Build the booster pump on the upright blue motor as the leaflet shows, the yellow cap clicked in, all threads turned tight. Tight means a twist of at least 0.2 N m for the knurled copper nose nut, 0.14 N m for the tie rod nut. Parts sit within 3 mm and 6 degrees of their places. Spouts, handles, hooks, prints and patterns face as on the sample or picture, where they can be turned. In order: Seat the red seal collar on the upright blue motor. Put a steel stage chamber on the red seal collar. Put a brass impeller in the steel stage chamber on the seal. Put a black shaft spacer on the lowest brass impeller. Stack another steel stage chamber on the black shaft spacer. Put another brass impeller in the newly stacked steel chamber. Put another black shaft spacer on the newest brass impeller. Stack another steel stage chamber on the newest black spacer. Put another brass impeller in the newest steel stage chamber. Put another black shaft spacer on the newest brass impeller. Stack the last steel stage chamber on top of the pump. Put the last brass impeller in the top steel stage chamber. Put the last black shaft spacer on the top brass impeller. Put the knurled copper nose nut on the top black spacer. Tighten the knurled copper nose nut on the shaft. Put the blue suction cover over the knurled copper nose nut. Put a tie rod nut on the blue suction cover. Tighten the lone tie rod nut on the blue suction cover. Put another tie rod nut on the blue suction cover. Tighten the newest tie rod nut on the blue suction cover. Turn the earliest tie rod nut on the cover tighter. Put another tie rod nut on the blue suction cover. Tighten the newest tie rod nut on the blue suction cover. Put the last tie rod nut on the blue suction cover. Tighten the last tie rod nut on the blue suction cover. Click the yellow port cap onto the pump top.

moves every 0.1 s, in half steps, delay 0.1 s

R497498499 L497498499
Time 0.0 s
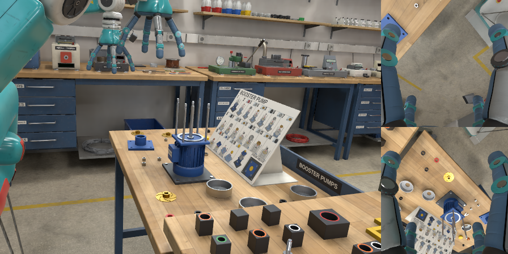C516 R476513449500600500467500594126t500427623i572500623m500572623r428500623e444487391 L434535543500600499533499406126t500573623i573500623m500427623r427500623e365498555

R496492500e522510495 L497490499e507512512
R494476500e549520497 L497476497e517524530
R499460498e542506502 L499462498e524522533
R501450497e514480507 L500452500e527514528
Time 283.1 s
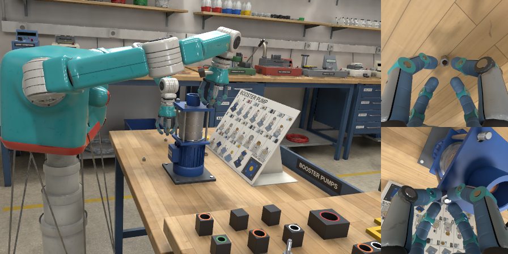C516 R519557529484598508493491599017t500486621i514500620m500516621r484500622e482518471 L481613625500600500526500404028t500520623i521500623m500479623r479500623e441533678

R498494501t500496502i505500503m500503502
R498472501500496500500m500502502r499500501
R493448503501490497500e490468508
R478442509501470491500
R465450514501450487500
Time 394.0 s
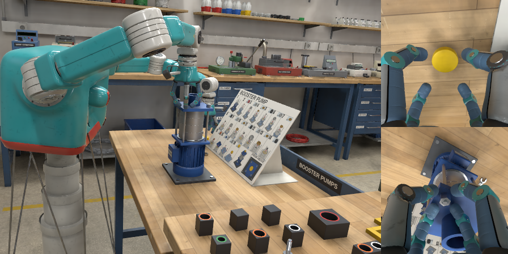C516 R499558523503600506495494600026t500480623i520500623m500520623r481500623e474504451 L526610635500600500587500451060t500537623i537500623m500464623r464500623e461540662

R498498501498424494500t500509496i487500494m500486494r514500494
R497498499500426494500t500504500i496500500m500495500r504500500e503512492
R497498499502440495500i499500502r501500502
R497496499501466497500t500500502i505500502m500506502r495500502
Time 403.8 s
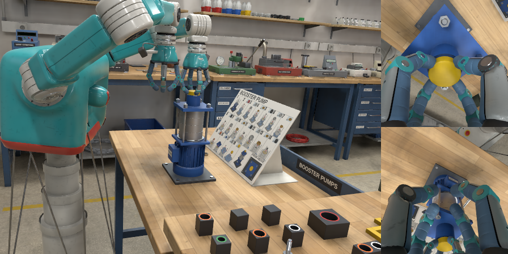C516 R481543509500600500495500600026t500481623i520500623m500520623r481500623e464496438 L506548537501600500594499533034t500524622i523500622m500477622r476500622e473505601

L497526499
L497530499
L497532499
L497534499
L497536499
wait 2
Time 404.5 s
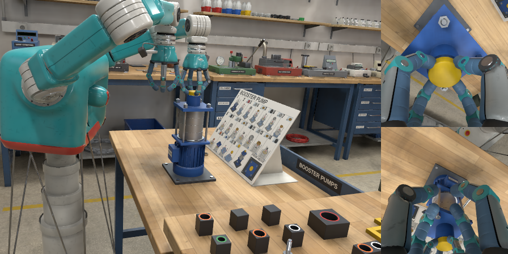C516 R481543509501600500495500600026t500481623i520500623m500520623r481500623e464496438 L506549537502600499594499533034t500524622i523500621m500477621r476500621e473506601

L497526499
L497516499
L497508499
L497500499
hold
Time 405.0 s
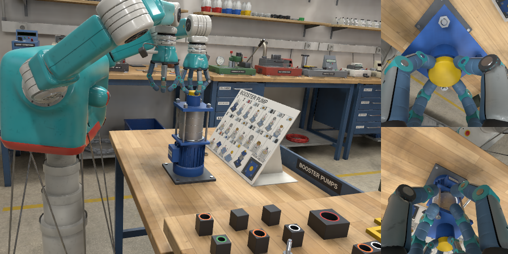C516 R481543508500600500495500600026t500481623i520500623m500520623r481500623e464496438 L506548537501600500594499533034t500524622i523500622m500477621r476500621e473505601

L496500500
hold
hold
hold
L497496499
hold
hold
L496494502
hold
hold
L497492499
hold
L498496501
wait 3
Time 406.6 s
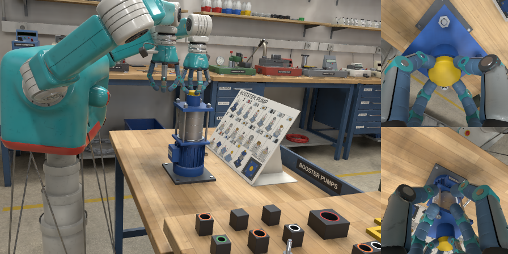C516 R481543508500600500495500600026t500481623i520500623m500520623r481500623e464496438 L506548537500600500594500533034t500524622i524500622m500476622r476500622e473505600

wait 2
Lt500481491i471500484m500529484r528500485
L496496500t500491497i486500495m500514495r514500495
Lt500501500i500500501m500500501r500500501
L497498499t500502500i501500500m500498500r499500500
Lt500502499i502500499m500497499r498500499
Lt500503499i503500499m500497499r497500499
Lt500506500i507500500m500494500r494500500
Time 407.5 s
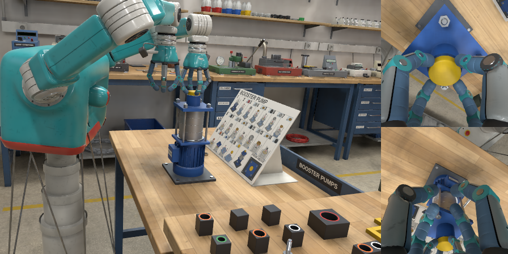C516 R481543508500600500495500600026t500481623i520500623m500520623r481500623e464496438 L506548537500600500594500533040t500527622i526500622m500473622r473500622e473505600

Lt500506501i507500501m500494501r493500501
Lm500495501r495500501
Lt500502501r497500501
hold
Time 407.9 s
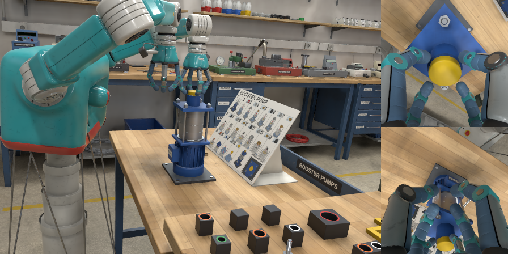C516 R481543508500600500495500600026t500481623i520500623m500520623r481500623e464496438 L506548537500600500594500533053t500533623i533500623m500467623r467500623e473505600

Lm500499500
hold
Lm500499500
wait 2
L497474503
L492452512
L477448538
L461458563
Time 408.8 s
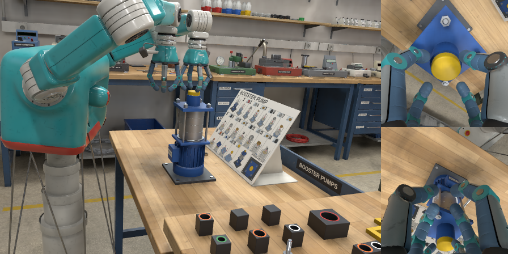C516 R481543508500600501495499600026t500481623i520500623m500520623r481500623e464496438 L504542539500600500594500533053t500533623i533500623m500467623r467500623e472502604

L453470582
L451480585
L448486584
L450490579
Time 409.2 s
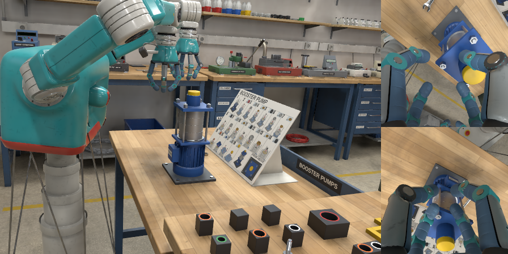C516 R481543508500600501495499600026t500481623i520500623m500520623r481500623e464496438 L495537556501600500594499533053t500533623i533500623m500467623r467500623e468498625

L461492563
L472492544
L485494521
L494496507
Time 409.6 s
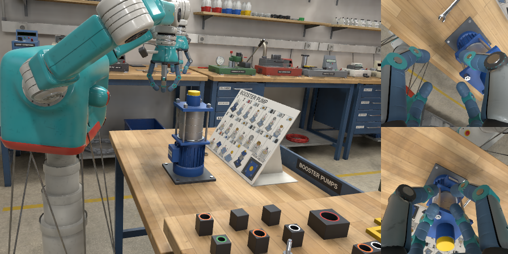C516 R481543509500600501495499600026t500481623i520500623m500520623r481500623e464496438 L488536568501600500594499533053t500533623i533500623m500467623r467500623e465498635

hold
hold
hold
hold
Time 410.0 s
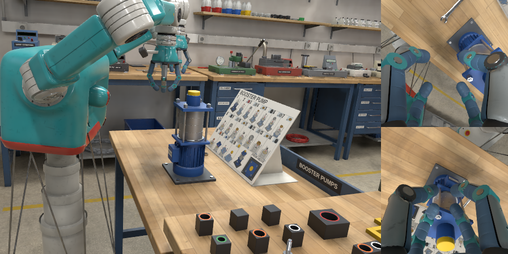C516 R481543508500600500495500600026t500481623i520500623m500520623r481500623e464496438 L487536569500600500594500533053t500533623i533500623m500467623r467500623e465497635

hold
hold
hold
hold
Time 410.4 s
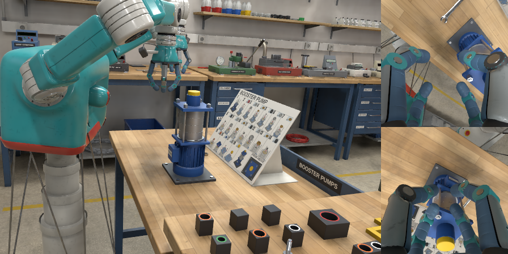C516 R481543508500600500495500600026t500481623i520500623m500520623r481500623e464496438 L487536569500600500594500533053t500533623i533500623m500467623r467500623e465497635

done
